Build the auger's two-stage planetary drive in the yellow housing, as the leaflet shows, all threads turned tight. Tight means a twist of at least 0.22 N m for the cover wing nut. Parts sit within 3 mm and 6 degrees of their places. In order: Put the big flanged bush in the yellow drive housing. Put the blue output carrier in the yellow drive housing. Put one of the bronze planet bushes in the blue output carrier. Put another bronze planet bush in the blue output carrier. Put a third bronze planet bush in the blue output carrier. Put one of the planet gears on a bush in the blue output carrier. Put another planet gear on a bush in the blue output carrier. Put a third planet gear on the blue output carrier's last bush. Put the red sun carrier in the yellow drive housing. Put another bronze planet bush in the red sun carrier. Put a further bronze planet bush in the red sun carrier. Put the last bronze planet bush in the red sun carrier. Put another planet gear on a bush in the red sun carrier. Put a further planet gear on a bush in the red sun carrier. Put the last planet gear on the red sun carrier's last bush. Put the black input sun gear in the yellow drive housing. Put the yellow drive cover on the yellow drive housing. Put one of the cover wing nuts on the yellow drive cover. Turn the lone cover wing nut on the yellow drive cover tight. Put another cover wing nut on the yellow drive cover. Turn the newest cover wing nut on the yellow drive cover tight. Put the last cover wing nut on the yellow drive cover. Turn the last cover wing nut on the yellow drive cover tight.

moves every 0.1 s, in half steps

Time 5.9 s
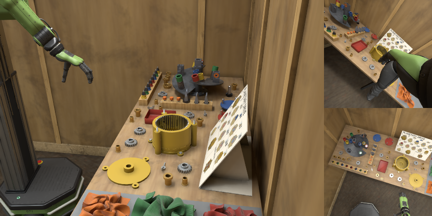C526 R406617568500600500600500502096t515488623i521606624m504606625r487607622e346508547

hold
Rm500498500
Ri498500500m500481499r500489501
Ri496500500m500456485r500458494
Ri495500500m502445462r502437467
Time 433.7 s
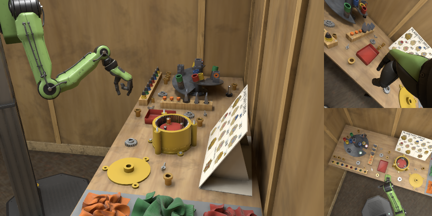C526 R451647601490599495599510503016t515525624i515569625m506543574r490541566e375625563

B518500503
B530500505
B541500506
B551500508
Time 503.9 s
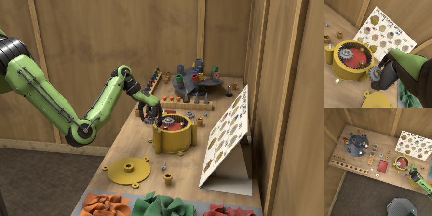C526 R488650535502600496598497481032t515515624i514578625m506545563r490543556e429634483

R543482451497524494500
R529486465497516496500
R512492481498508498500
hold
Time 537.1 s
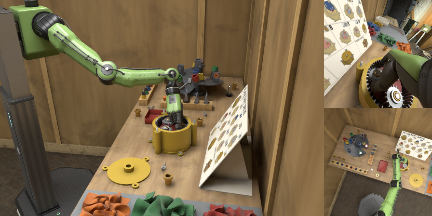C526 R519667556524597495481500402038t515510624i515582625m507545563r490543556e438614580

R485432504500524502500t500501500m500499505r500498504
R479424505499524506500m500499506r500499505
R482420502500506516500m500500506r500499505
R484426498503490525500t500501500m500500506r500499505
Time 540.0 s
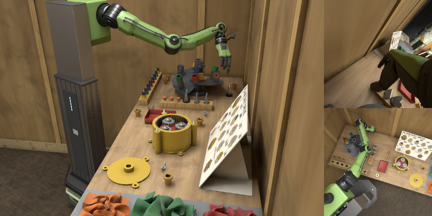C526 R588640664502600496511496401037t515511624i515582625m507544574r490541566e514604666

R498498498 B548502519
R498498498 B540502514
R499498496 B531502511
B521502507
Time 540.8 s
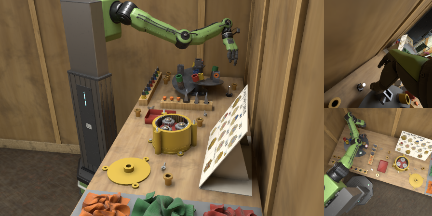C526 R601640691502600497516496401037t515511624i515582625m507544574r490541566e528604689

hold
hold
hold
hold
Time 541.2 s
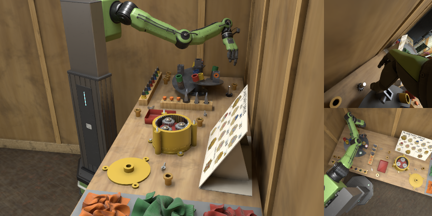C526 R601640692502600497517496401037t515511624i515582625m507544574r490541566e528604689

hold
R500508500500496502500t500504500i500496500 B500500500
R500518500499492506500t500512500i500488500
R500532498499486510500
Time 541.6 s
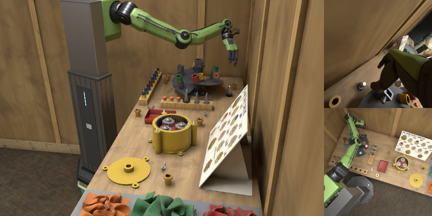C526 R601641692500600496520496402030t515515624i515577626m507544574r490541566e528605690

R501540496498480514500t501506499i501494499
R501548496498476516500t500500499i500498500
R499552496498476518500t500501500i500495500
R497548494498478516500t500511498i501487497m500500498r500500498
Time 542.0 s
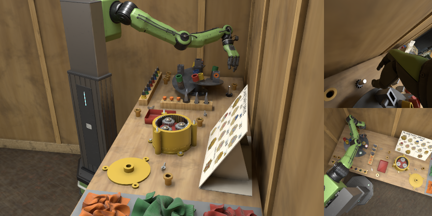C526 R600651691489599494535498406020t515521624i515570625m507544574r490541566e527607691

R497540494496480514500t500500501i500498500m499500500r500499500
R497532496499484510500t500499501i500505501m500500501r500500501
R496522498499490508500
R500510500499494504500
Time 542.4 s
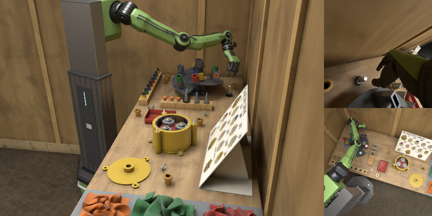C526 R599658689482598491546500411018t515523625i516569626m506544574r490540566e526608691

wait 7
R500500500
hold
hold
R500520502500494500500
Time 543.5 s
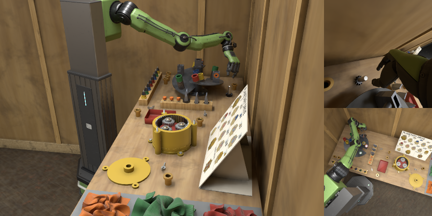C526 R600659689482598490547500412019t515523625i516570626m507544575r490541566e526608692

R500542502500488502500
R498560502498482502500
R500562500498478502500
R500554500500480500500
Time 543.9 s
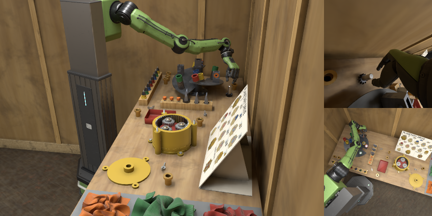C526 R599670689482597487557500418019t515523625i516570626m507544575r490541566e523612692

R500538500500486500500
R500528502500490500500
R500524502500492500500
R500516500500494500500
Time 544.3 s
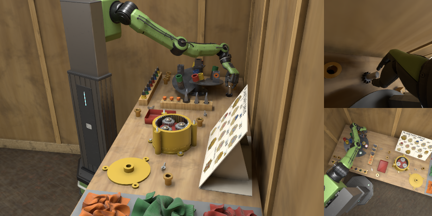C526 R599677689483597486564500423019t515523625i516570626m507544575r490541566e522615692

R500506500
hold
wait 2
Rt500506500i500494500
hold
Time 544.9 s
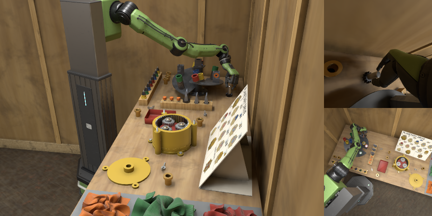C526 R600677689483597486565500424015t515526625i516567626m507544575r490541566e522615692

Rt500506500i500494500
Rt500505500i500494500
Rt500505500i500494500
Rt500499500i501493500
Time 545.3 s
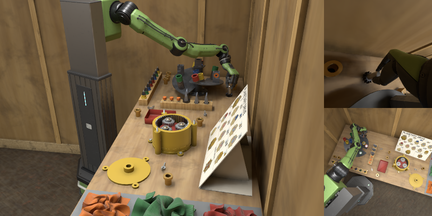C526 R600677689483597486565500424008t515530625i515562626m507544575r490541566e522615692

Rt500505498i501495498m500500499
Rt501512496i502489496m500500497r500500497
Rt501519494i502486494
Ri502485495m500500497r500500497
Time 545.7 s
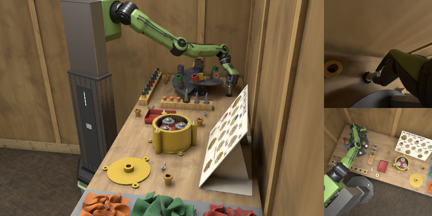C526 R600677689483597486565500424006t515531624i516560626m507544572r490541564e522615692

Ri502485494m500500497r500500497
Rt502517495m500500497
Rm500500497r500500497
Rm500500497r500501497
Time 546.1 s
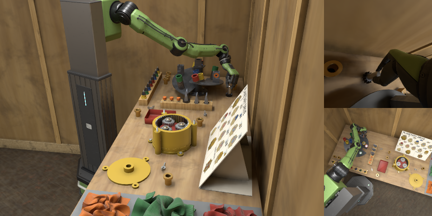C526 R600678689483597486565500424006t515531624i516560625m507544568r490541560e522615692

hold
Rm500500497r500501497
hold
R500490500500504500500m500500497r500501498
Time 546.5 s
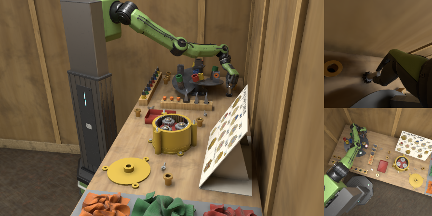C526 R599677689483597486565500424006t515531624i516560625m507544565r490542557e522615692

R500476500500508500500
R503454506500510500500
R506432515500508500500m500501499r500501499
R511414526502500500500
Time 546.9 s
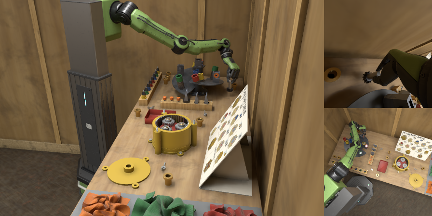C526 R601667691482598487560501420007t515531624i516560625m507545563r490543556e523613692

R514406534502490500500
R513404540502484502500
R509404541502480502500
R505402539502480500500
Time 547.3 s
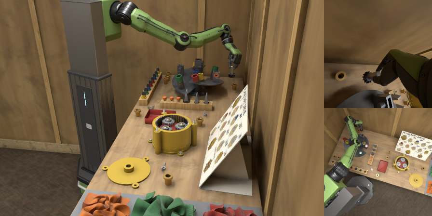C526 R603647700483598486570502428007t515531624i516560625m507545563r490544555e526608692

R502402534502480500500
R498404530500480500500
R495412526500480500500
R492428519500484500500
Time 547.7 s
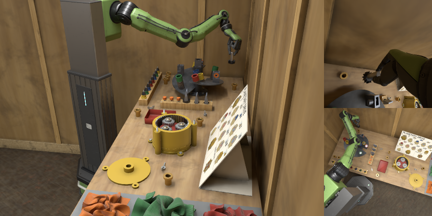C526 R603628706485598484579502439007t516531624i516560625m507545563r490544555e528603693

R492446513500490500500
R495468507500494500500
R498486504
hold
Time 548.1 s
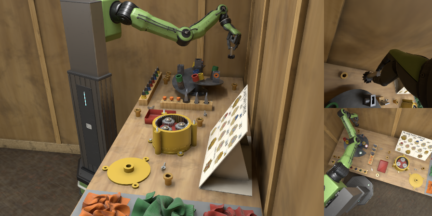C526 R602622707486598483582502442007t516531624i516560625m507545563r490544555e529601693

hold
hold
hold
B494500494
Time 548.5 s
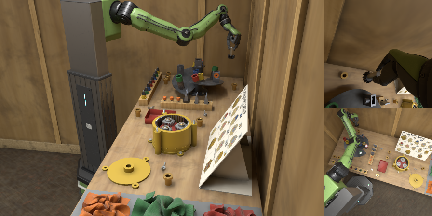C526 R602623707486598484581502442007t516531624i516560625m507545563r490544555e529601693

B484500484
B473501472
B463501462
R495494489 B453502453
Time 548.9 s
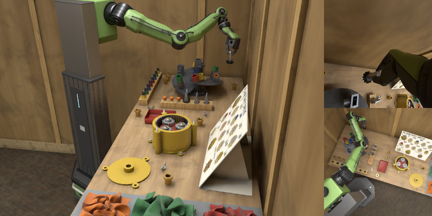C526 R594623679484598485576502435007t516531624i516560625m507545563r490544555e522601675

B445503445
B439503437
R496494498 B435504434
B432504430
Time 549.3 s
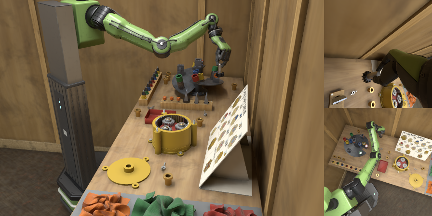C526 R568623623482598488562502421007t516531624i516560625m507545563r490544555e498601636

R496494499500500500500t500516495 B431504429
B433504431
B437504434
B442504440
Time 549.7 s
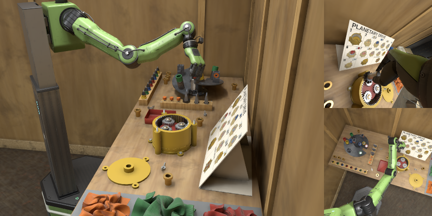C526 R529622570480598492545502411007t515531624i515560625m507545563r490544555e463601597

B449503449
R501498506 B458502459
B468501469
B479501479
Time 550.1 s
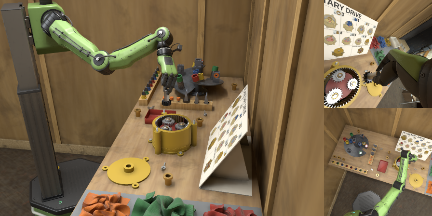C526 R502622544479598495534502406007t515531624i515560625m507545563r490544555e437601576

R503500506 B491501489
R503500506
R505502507
hold
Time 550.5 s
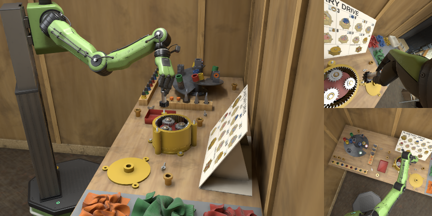C526 R501623544479598495534502406007t515531624i515560625m507545563r490544555e433601574

hold
hold
hold
hold
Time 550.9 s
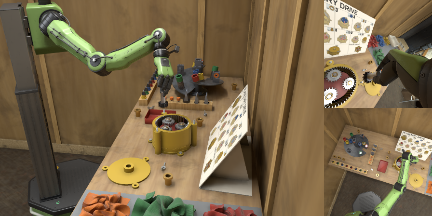C526 R500623543479598495533502406007t515531624i515560625m507545563r490544555e433601573

R507508511500494500500 B500500500
R513522522498486500500
R522538535498478500500
R527548544498474500500
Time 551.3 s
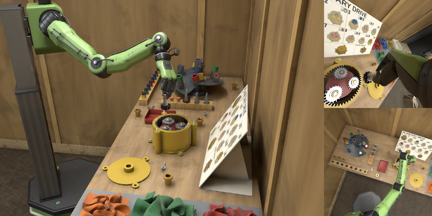C526 R504629548479597491544501410007t515531624i515560625m507545563r490544555e433604575

R528554550498470500500
R526552548498472500500
R519542539500478500500
R513528528500484498500
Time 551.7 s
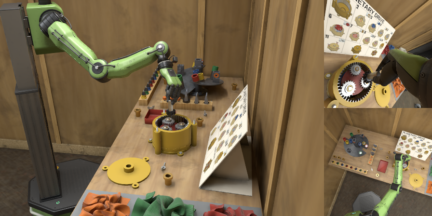C526 R509639557481597487559501420007t515531624i515560625m507545563r490544555e431611580

R506512515
hold
hold
hold
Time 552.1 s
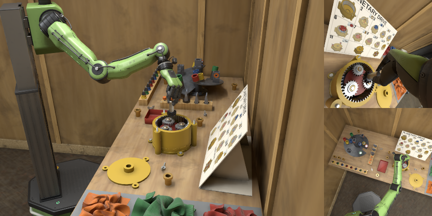C526 R509640558482597486561500421007t515531624i515560625m507545563r490544555e431613580

hold
R500512502
R500528502
R498538502
